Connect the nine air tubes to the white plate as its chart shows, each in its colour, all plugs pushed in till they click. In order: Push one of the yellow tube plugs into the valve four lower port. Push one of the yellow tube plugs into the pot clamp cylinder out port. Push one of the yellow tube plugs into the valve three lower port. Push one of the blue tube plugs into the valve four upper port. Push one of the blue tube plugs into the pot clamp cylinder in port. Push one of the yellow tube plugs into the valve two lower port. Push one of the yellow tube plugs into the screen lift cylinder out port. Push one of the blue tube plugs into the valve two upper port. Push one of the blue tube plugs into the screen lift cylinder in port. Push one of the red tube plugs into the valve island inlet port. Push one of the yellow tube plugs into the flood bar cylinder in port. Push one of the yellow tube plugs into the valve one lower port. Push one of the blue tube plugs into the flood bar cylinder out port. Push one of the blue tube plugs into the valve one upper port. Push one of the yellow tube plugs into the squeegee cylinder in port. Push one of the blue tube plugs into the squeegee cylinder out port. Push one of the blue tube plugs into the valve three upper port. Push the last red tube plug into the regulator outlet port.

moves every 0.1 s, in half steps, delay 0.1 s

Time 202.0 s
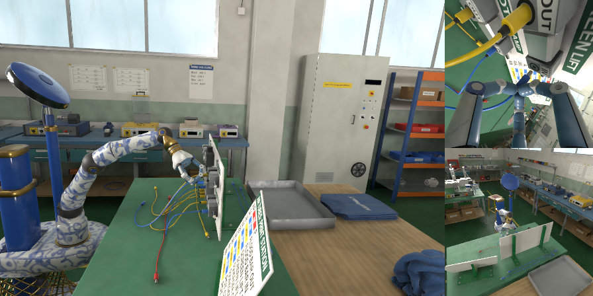C514 R476598509562565456534428440004t500489633i507504631m492506632e363590530

R511498505
R514502502500498502500
R514502496
R512502499
R510500503
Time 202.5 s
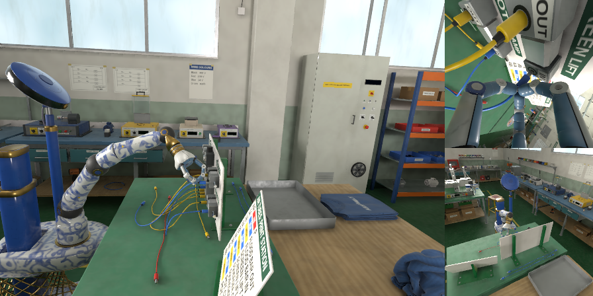C514 R478598509561566457536429440004t500488633i507504630m492506632e367593531

R510500503
Rt500504498i501501502m502496498
Ri500500501
Rm503498498
Ri498499499m503500499
